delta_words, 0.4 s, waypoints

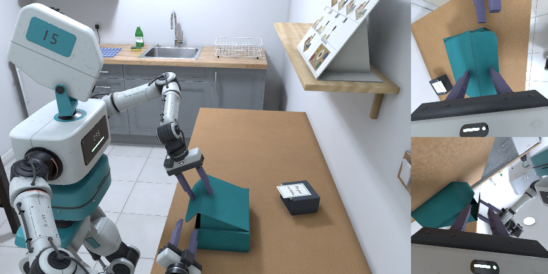R -57 762 809, 10 0 100, -74 -67 7, 51. L -13 731 954, 42 91 -4, -90 42 9, 60. Base. Camera 1673, 0 47 88, 100 0 0

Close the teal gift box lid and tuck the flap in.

R right 3 away 25 tipaway 0 close 9 L right 1 down 1 tipaway 0 close 1 B500500500
